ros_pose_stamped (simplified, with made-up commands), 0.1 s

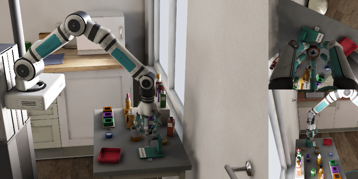R 653 -67 138, 0 1 -100, -93 37 0, 47, tips 0 -31 147, 30 -10 146, 18 25 146, -19 25 146, -30 -10 146. Camera 789 -1593 968, -12 92 -38, 99 12 -2
pose: {position: {x: 0.6533, y: -0.0671, z: 0.1384}, orientation: {x: -0.563, y: 0.826, z: 0.003, w: 0.001}}
gripper: {position: 0.0469}
thumb: {thumb_x: 0.0000, thumb_y: -0.0315, thumb_z: 0.1467}
index: {index_x: 0.0301, index_y: -0.0100, index_z: 0.1464}
middle: {middle_x: 0.0183, middle_y: 0.0255, middle_z: 0.1465}
ring: {ring_x: -0.0188, ring_y: 0.0252, ring_z: 0.1464}
little: {little_x: -0.0303, little_y: -0.0102, little_z: 0.1463}

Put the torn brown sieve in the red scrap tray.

pose: {position: {x: 0.6533, y: -0.0674, z: 0.1355}, orientation: {x: -0.563, y: 0.826, z: 0.002, w: 0.002}}
gripper: {position: 0.0378}
thumb: {thumb_x: 0.0000, thumb_y: -0.0263, thumb_z: 0.1467}
index: {index_x: 0.0261, index_y: -0.0085, index_z: 0.1464}
middle: {middle_x: 0.0153, middle_y: 0.0214, middle_z: 0.1465}
ring: {ring_x: -0.0158, ring_y: 0.0223, ring_z: 0.1464}
little: {little_x: -0.0263, little_y: -0.0082, little_z: 0.1463}
